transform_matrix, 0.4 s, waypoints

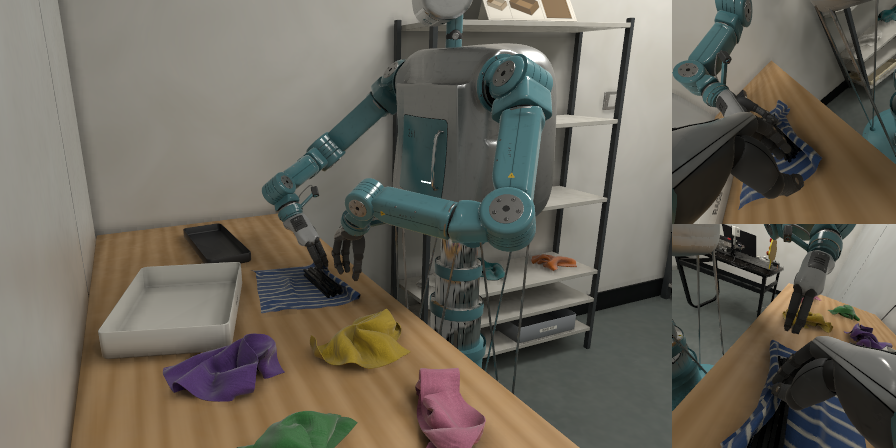R 367 -76 58, -39 0 -92, 14 99 -6, 0, tips 16 43 122, 22 55 125, 5 52 123. L 351 69 84, 0 0 -100, -7 100 0, 35, tips 15 -22 124, 21 -72 125, 4 -72 125. Base. Camera 800 1097 532, -36 -89 -29, -92 38 -2
right matrix: -0.911 0.140 -0.387 0.367 0.152 0.988 0.000 -0.076 0.383 -0.059 -0.922 0.058; gripper: 0.000; thumb: 0.016 0.043 0.122; index: 0.022 0.055 0.125; middle: 0.005 0.052 0.123
left matrix: -0.998 -0.067 -0.004 0.351 -0.067 0.998 0.004 0.069 0.004 0.004 -1.000 0.084; gripper: 0.035; thumb: 0.015 -0.022 0.124; index: 0.021 -0.072 0.125; middle: 0.004 -0.072 0.125
base: 0.000 0.000 0.000

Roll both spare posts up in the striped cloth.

right matrix: -0.964 0.107 -0.242 0.338 0.110 0.994 0.002 -0.077 0.241 -0.024 -0.970 0.063; thumb: 0.018 0.062 0.114; index: 0.020 0.040 0.118; middle: 0.005 0.048 0.121
left matrix: -0.993 -0.116 -0.001 0.364 -0.116 0.993 0.002 0.079 0.001 0.002 -1.000 0.088
